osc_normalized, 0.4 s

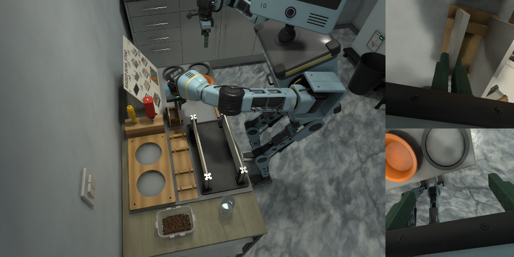R 415 -326 1054, 1 0 -100, 0 -100 0, 110. L 600 30 900, 0 0 -100, 100 7 0, 6. Base. Camera 600 867 1858, -5 -59 -81, -99 11 -2

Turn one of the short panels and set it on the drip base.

[0.000, 0.000, 0.000, 0.000, 0.000, 0.000, -1.00, 0.000, 0.000, 0.069, 0.000, 0.000, 0.000, 1.00, 0.000, 0.000, 0.000]
